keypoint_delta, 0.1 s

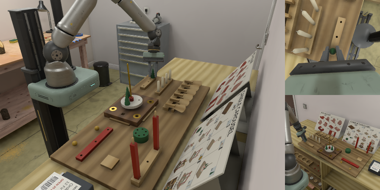R 52 465 1077, -5 92 -39, -99 1 15, 22. Base. Camera 1381, -1 48 88, 100 1 0

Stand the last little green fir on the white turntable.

R499474489475500502518499497 B500500500
